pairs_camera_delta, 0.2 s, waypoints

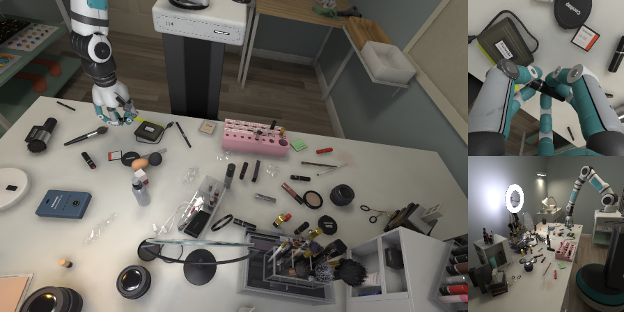R -384 -123 731, -12 60 79, -98 -18 -2, 27, tips 0 -22 145, 12 -4 141, 14 12 144, -13 18 145, -23 -6 145. Base. Camera 661, 14 -59 -80

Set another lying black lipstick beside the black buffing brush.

position x=-55 y=-15 z=+21 rotation rx=-0.3 ry=+4.0 rz=+8.9 grip=-14 thumb thumb_x=+0 thumb_y=+6 thumb_z=-3 index index_x=-1 index_y=+0 index_z=+0 middle middle_x=-8 middle_y=-3 middle_z=-3 ring ring_x=+6 ring_y=-8 ring_z=-4 little little_x=+11 little_y=+2 little_z=-5
